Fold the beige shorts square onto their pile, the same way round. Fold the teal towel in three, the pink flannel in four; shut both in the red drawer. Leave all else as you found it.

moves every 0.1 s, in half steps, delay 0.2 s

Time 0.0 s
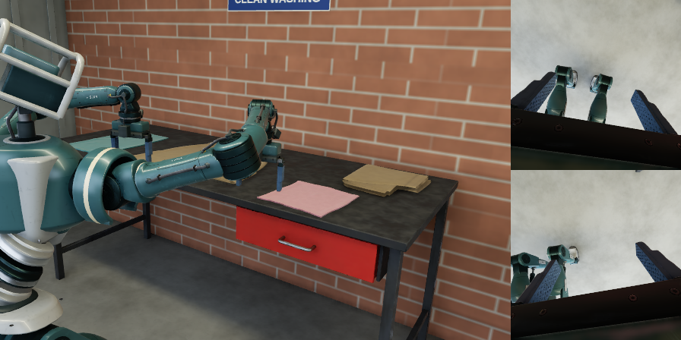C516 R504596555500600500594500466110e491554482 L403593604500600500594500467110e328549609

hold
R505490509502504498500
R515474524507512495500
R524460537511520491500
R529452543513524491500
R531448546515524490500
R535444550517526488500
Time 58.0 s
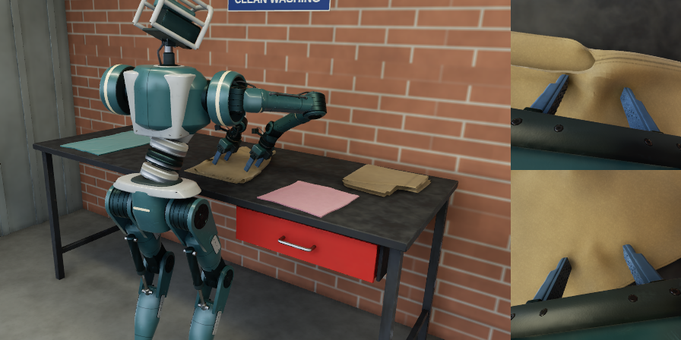C516 R499633729458586528556500583072e553551654 L463633752459586529556499583077e419552731

hold
R502506498500500500494 L498508500498498500493
hold
R502506498498500500500
hold
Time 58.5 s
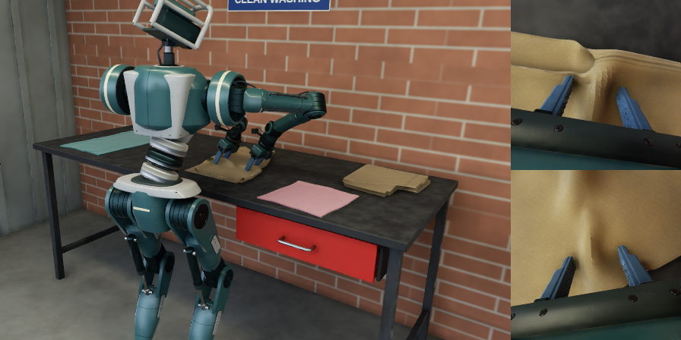C516 R499633729459586529556499583063e553551655 L463633752458587528556500583063e419552731

hold
R500506500498500500493 L498508500500500500493
hold
hold
hold
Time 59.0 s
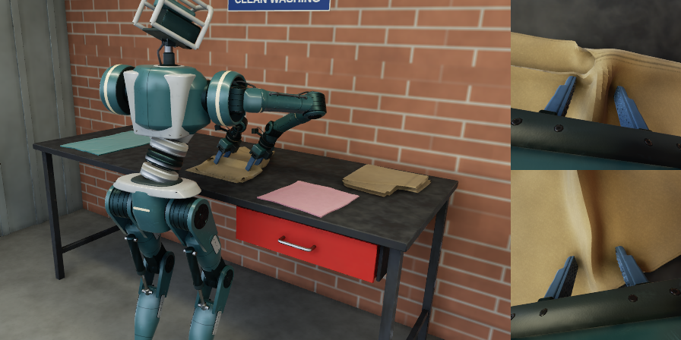C516 R499633729458586528556500583056e553551655 L463633752458586528556500583056e419552731

R502506498500500500493 L500508500498500500493
hold
hold
L498508498
R500506498498500500493 L498508498500500500493
hold
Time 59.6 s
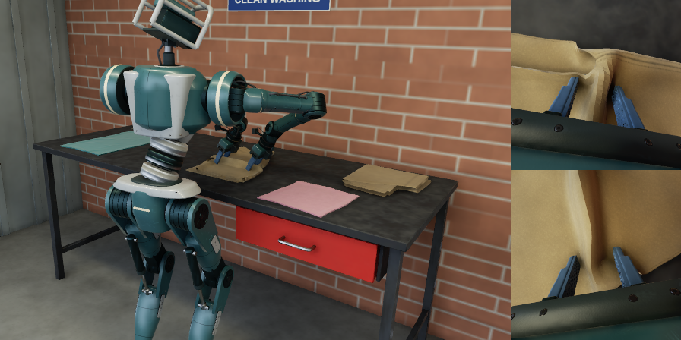C516 R499633729458586529556500583049e553551655 L463633752458586528556500583050e419552731

hold
hold
R502506498498500500494 L498508500498500500493
hold
hold
hold
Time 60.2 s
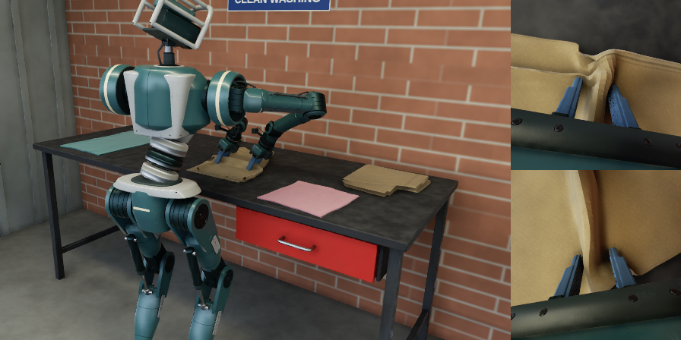C516 R499633729458586528556500583037e553551655 L463633752458586528556500583037e419552731

R502508498498500500492 L498508500498500500493
hold
R500506498
L500508500500500500500
hold
R500508498498500498494 L498508500500500500493
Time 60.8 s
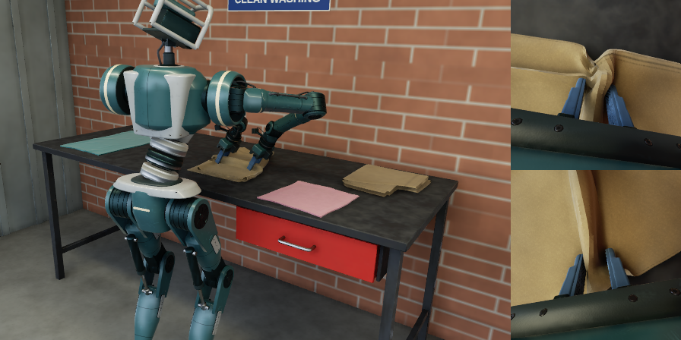C516 R499633729458586528556500583029e553551655 L463633752458587528556500583030e419552731

hold
hold
hold
R502506498498500500492 L498508500498500500492
hold
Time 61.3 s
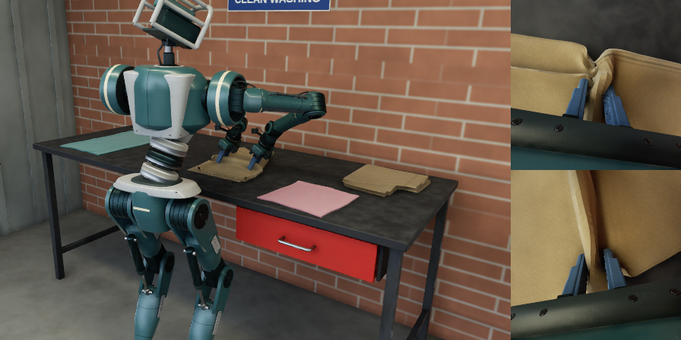C516 R499633729459587528556499583024e553551655 L463633752458586529556500583024e419552731

hold
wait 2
R500502502500500500500 L500502502500500500500
hold
R502502500 L500502500500500500503
R502502498500500500503
